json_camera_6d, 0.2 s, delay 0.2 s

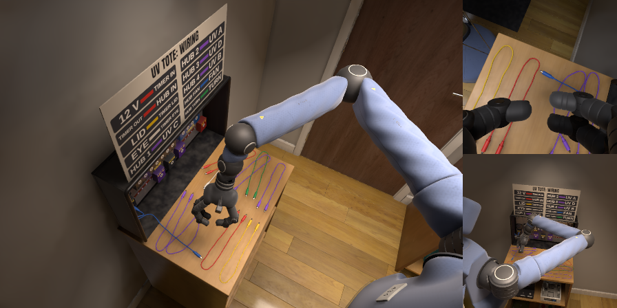R -65 238 1033, -24 80 56, -96 -28 -2, 19, tips 0 -21 158, 15 20 160, -15 20 160. Base. Camera 1132, 7 -61 -79
{"arm": {"position": [-0.065, 0.238, 1.033], "rotation": [-0.139, 0.539, -0.831, -0.961, -0.275, -0.018], "gripper": 0.019, "thumb": [0.000, -0.021, 0.158], "index": [0.015, 0.020, 0.160], "middle": [-0.015, 0.020, 0.160]}, "base": [0.000, 0.000, 0.000]}

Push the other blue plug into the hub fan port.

{"arm": {"position": [-0.072, 0.285, 1.045], "rotation": [0.385, 0.560, -0.733, -0.922, 0.197, -0.334], "gripper": 0.019, "thumb": [0.000, -0.022, 0.158], "index": [0.015, 0.020, 0.160], "middle": [-0.015, 0.021, 0.160]}, "base": [0.000, 0.000, 0.000]}
